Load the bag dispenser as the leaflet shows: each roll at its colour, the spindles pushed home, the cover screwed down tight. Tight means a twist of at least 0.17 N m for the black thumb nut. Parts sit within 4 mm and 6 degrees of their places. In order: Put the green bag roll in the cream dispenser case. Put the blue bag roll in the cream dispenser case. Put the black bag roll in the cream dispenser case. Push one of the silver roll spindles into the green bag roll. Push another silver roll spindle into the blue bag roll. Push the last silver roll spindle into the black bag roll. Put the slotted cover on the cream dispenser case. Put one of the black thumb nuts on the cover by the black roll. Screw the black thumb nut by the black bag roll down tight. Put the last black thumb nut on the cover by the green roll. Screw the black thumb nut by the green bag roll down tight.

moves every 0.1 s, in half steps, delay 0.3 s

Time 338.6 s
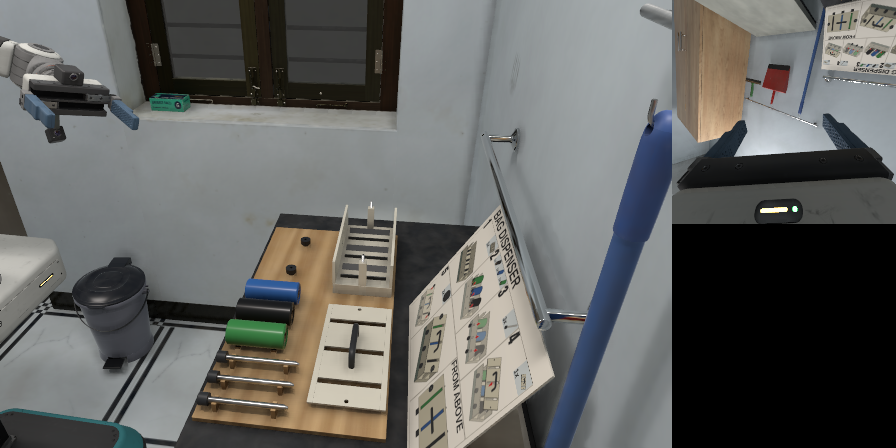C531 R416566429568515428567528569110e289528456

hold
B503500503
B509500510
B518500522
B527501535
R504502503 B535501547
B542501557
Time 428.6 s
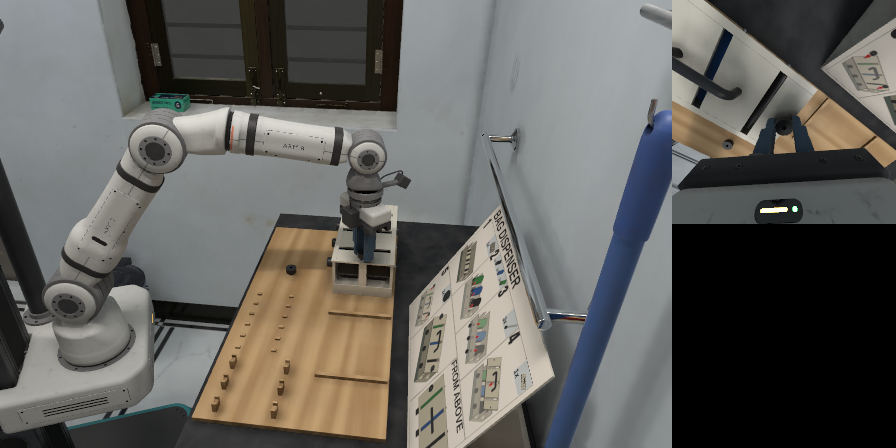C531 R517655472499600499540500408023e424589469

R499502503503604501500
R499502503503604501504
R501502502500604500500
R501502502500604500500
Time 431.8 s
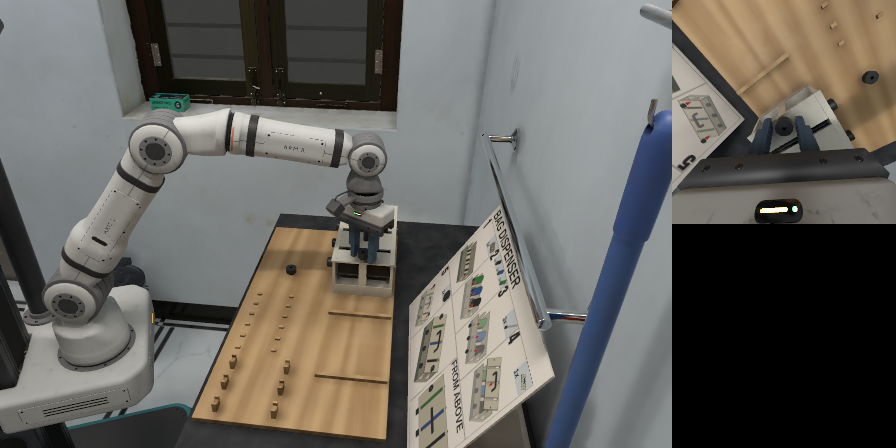C531 R517656472499600500410500544033e424588469

R498500501500390500500
R500500500498390501500
R500500500498388501500
R500498500500388500500
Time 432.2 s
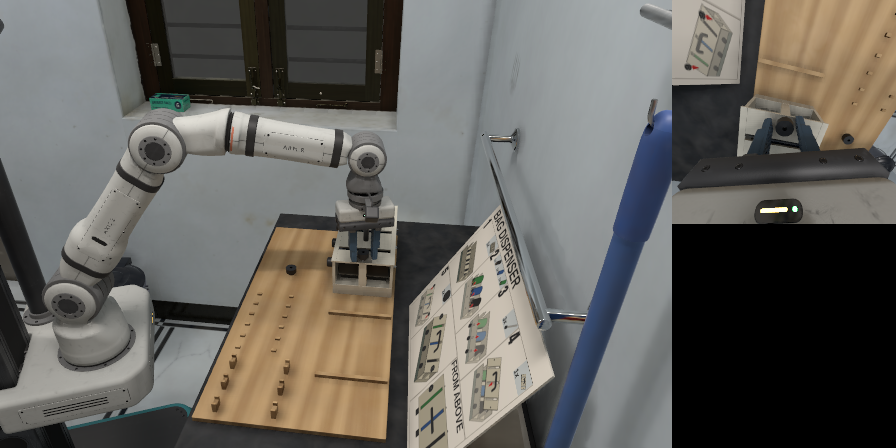C531 R516656472499600500411499454033e424589469

R499500498500390500500
R499500498500390500500
R500500500500390500500
R500498500500390500500
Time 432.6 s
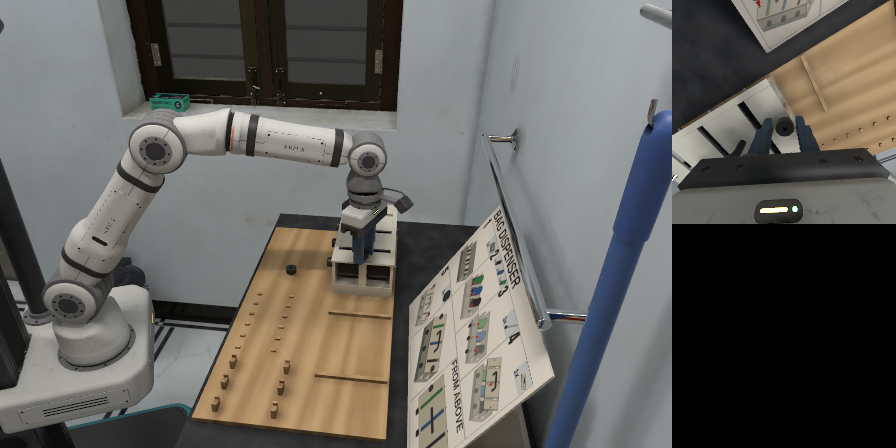C531 R517656472499600500465499406033e424589469

R500500500500388500500
R500500500500388500500
R500500500500390500500
R498500501500390500500
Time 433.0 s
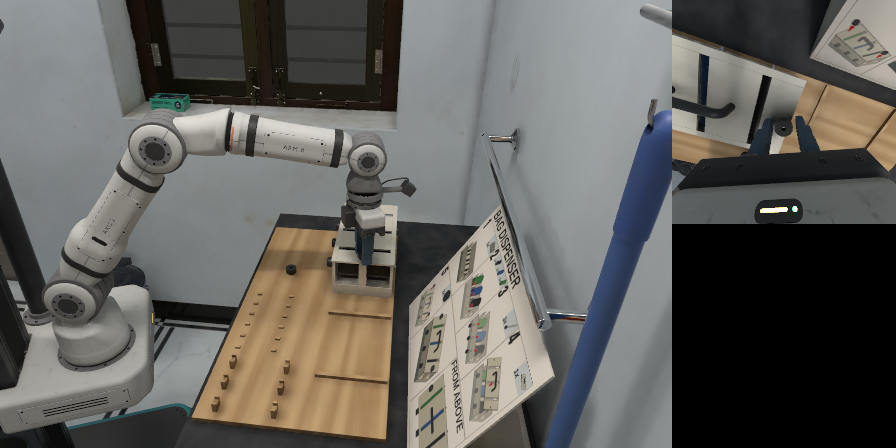C531 R517656472499600500546500411033e424589469

R498500501499390498500
R500498500499390498500
R500498500500388500500
R500500500500388500500
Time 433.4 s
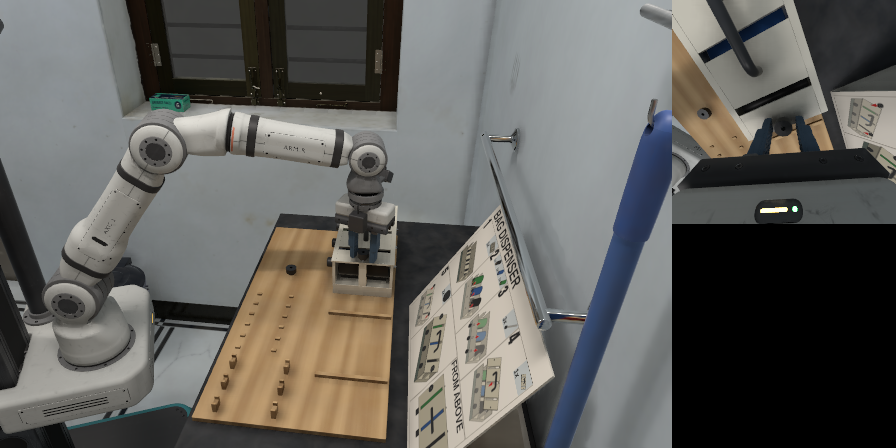C531 R516656472499600500599501485033e424589469

R500500500500390500500
R500498500500390500500
R500500500499390498500
R500500500499396498500
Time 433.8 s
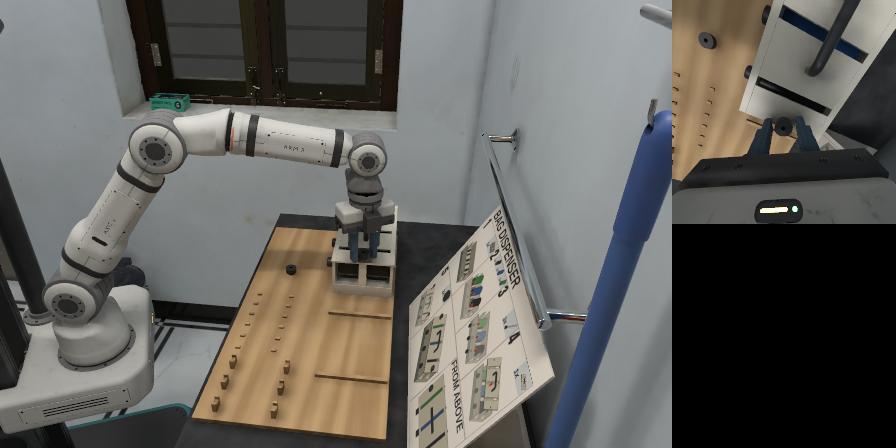C531 R516656472499600500584501555033e425589469

R500498500500436500500
R500500500500478500500
hold
R498500501500500500484
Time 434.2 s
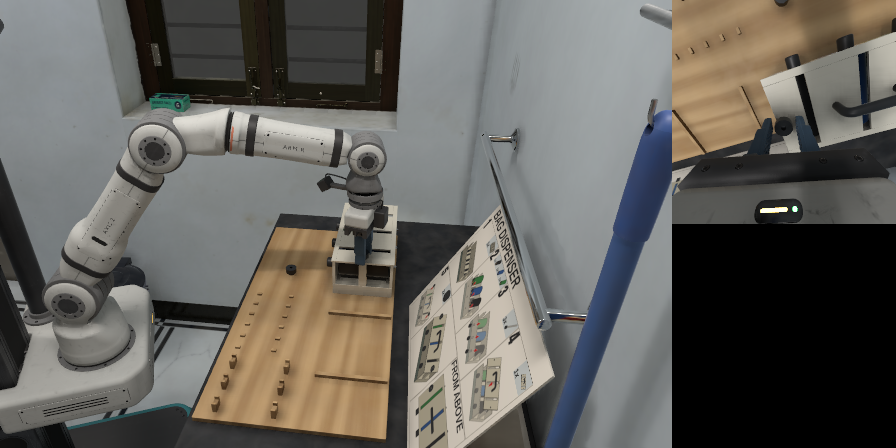C531 R517655472499600500520501598033e424589469

R500500500
hold
hold
hold
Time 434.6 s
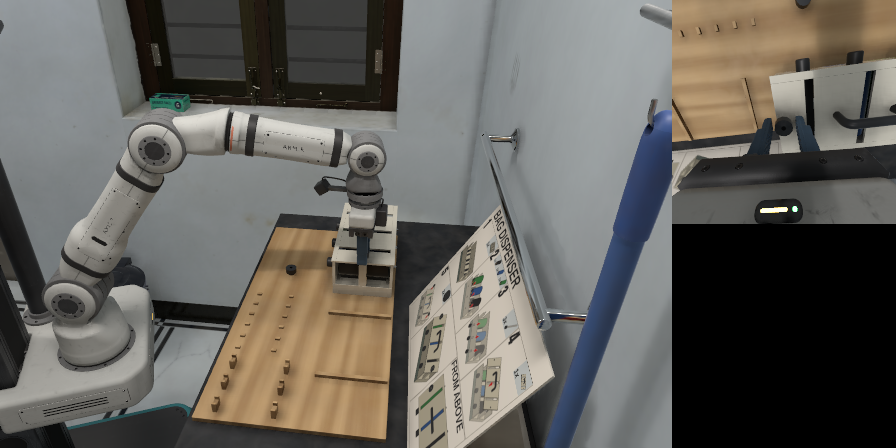C531 R516656472499600500518501598033e424589469

hold
R500498500500508500492
R500498500500546500500
R500498500500588500500
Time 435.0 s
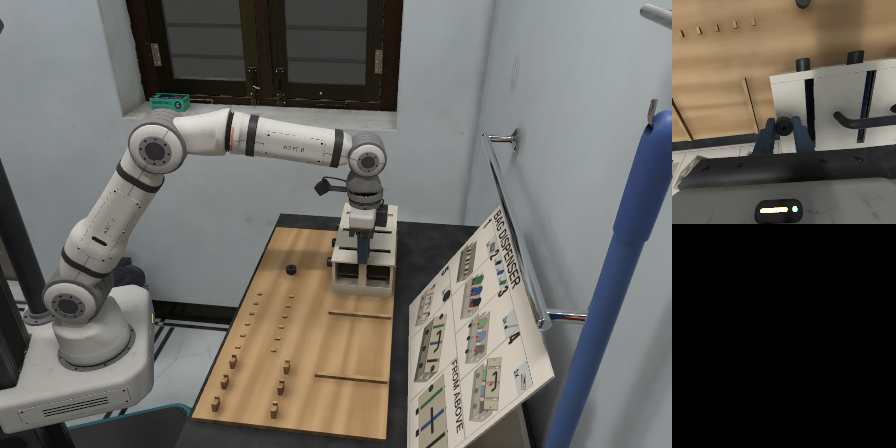C531 R516656472499600500518501598024e424589469

R500498500500608500500
R500498500500610500500
R500498500500610500500
R500498500500610500500
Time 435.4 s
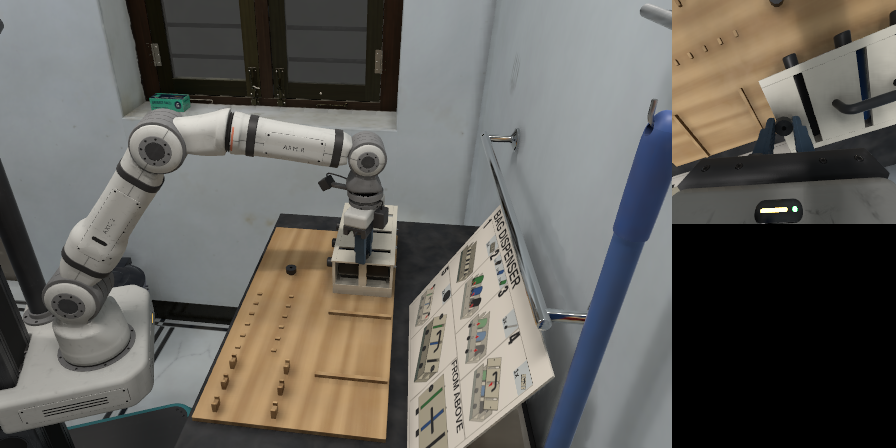C531 R516656472499600500559501581024e424589469

R501498502500610500500
R501498502500612500500
R501498502500612500500
R501498502502610499500
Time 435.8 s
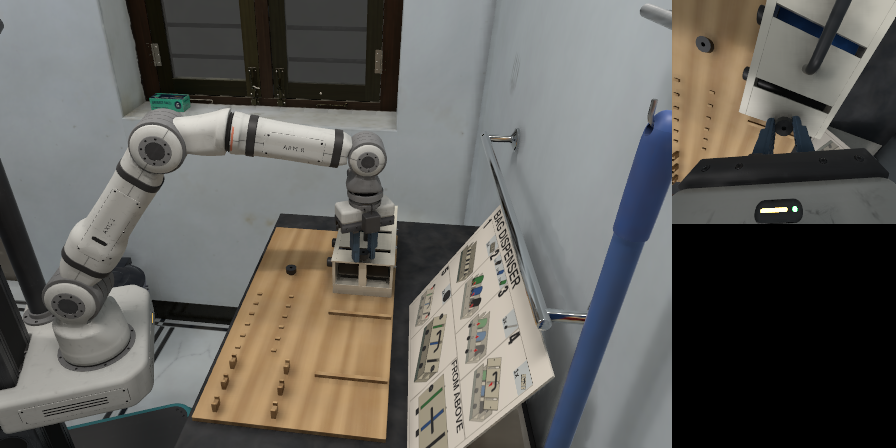C531 R516656472499600499599501511024e424589469

R501498502502610499500
R501498502500612500500
R501498502500612500500
R503498501502610499500
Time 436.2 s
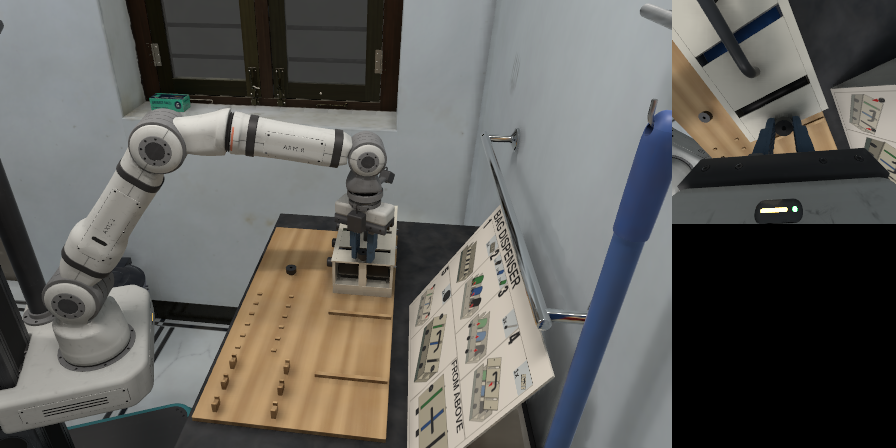C531 R516656472499600500568500426024e424589469

R503498501502610499500
R502498499500610500500
R502498499500610500500
R502498499500612500500
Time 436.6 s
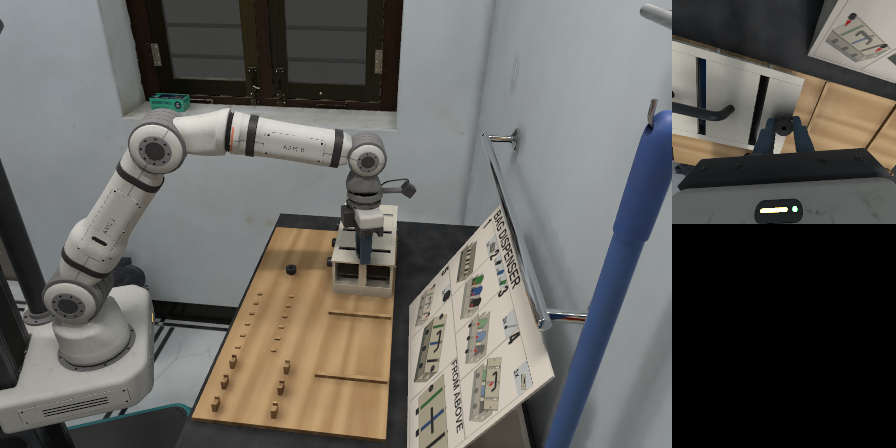C531 R516656472499600500491499400024e424589469

R502498499499612498500
R502498499499610498500
R502498499500610500500
R502498499500612500500
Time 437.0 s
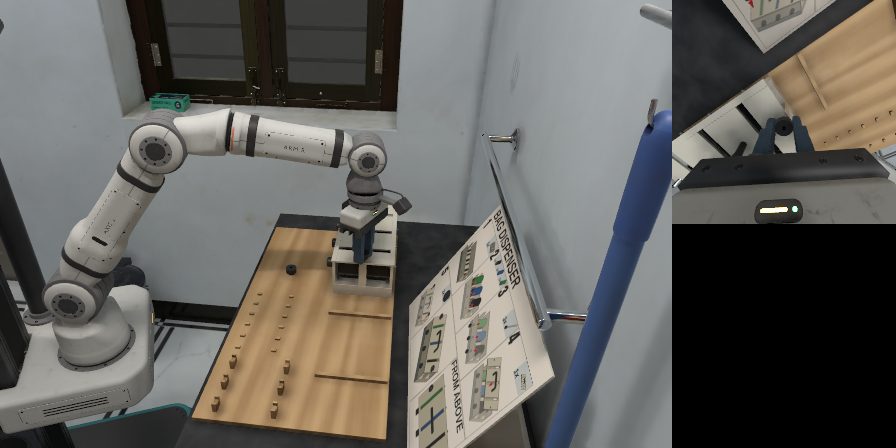C531 R516656472499600500426499432024e424589469

R502498499500612500500
R502498499500610500500
R500498500499610498500
R500498500500612500500
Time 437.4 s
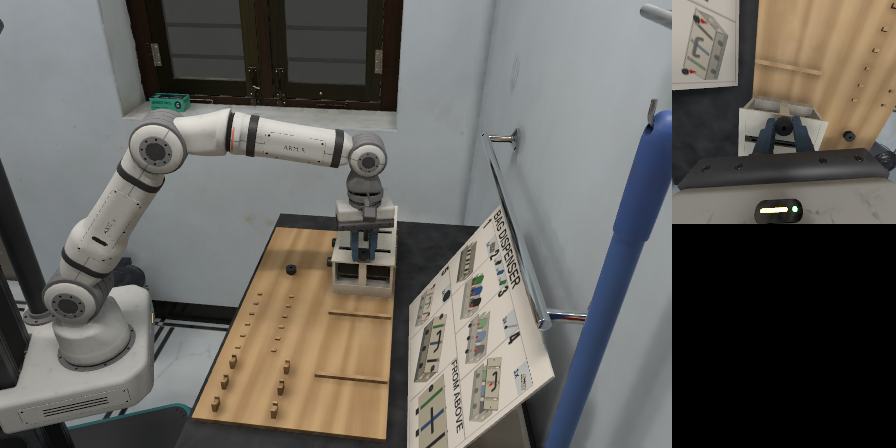C531 R516656472499600500400499509024e425589469

R500498500500612500500
R500498500500602500500
R500498500500564500500
hold
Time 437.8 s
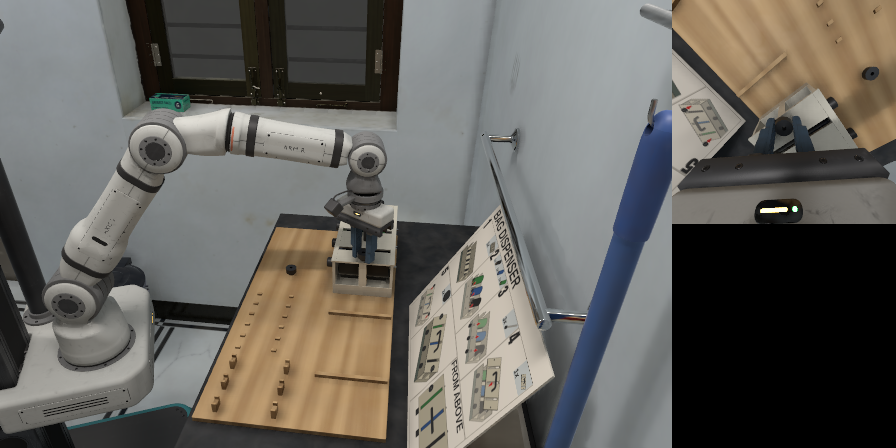C531 R516656472499600500440499580024e425589469

R500498500500504500500
hold
hold
hold
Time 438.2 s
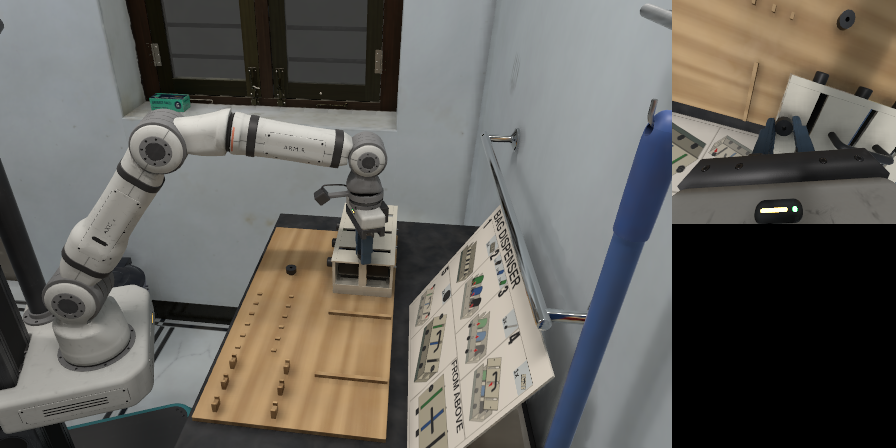C531 R516656472499600500475500597024e425589469

hold
R500496500
hold
hold
R500496500500500500515
R500496500500500500509
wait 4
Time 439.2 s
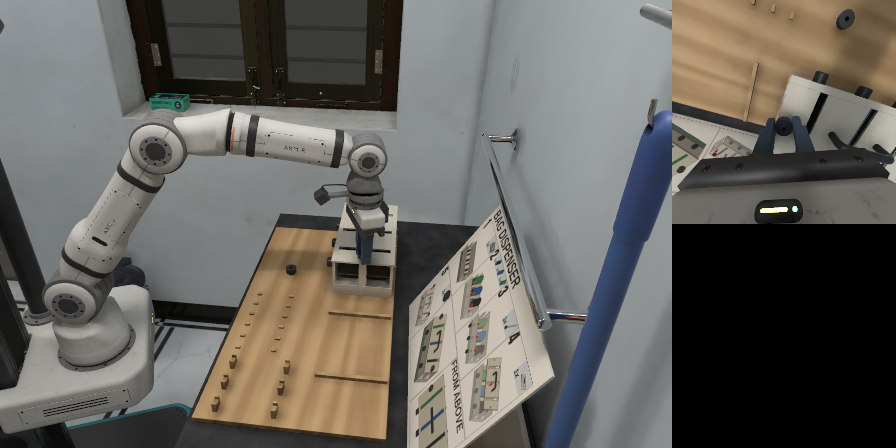C531 R517655472499600500475500597032e425589469

R500500500500474500500
R500500500500430500500
R500498500500400500500
R497498499500392500500
R497500499500390500500
